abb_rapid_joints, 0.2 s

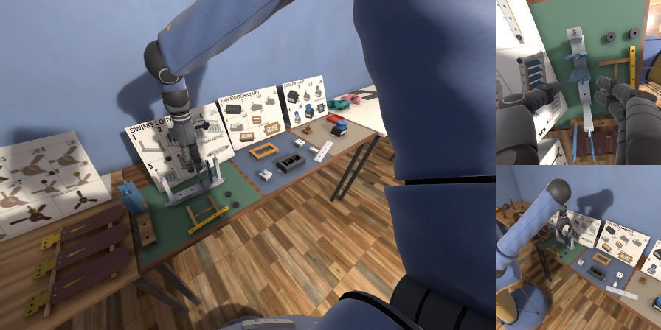R joints 131 9 -124 109 -52 28 0, 679 76 166, 2 1 -100, -99 -15 -2, 61, tips 0 -43 176, 15 41 178, -15 41 178. Torso joints 566. Base. Camera 138 -22 589, 73 -17 -66, -23 -97 0
MoveAbsJ [130.8,8.7,-123.9,108.9,-51.8,28.5,-0.4], vmax, fine, tool0;
g_MoveTo 61.3;
Set_thumb [0.0,-42.5,176.4];
Set_index [15.2,41.2,177.9];
Set_middle [-15.2,41.4,177.9];
Set_torso [565.6];
Set_base [0.0,0.0,0.0];

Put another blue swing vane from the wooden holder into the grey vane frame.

MoveAbsJ [133.7,8.5,-123.8,108.3,-51.3,31.9,-7.4], vmax, fine, tool0;
g_MoveTo 62.3;
Set_thumb [0.0,-42.9,176.4];
Set_index [15.2,42.0,177.9];
Set_middle [-15.2,42.0,178.0];
Set_base [0.0,0.3,0.0];
